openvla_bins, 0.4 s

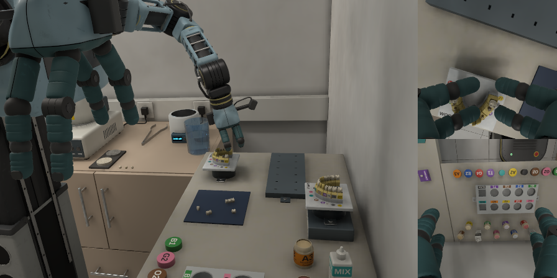R -119 -5 356, 8 93 36, 23 -37 90, 112, tips 19 -66 131, 19 66 131, -19 66 131, -19 -66 131. L 73 29 1039, 27 89 37, 9 36 -93, 14, tips 19 15 109, 19 -15 109, -19 -16 109, -19 16 109. Base. Camera 489, -8 -93 -36

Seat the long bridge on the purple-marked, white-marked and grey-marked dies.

128 128 128 128 128 128 255 128 128 128 128 128 128 128 128 128 128 128 128 128 174 73 121 93 131 35 128 128 128 128 128 128 128 128 128 128 128 128 128 128 128
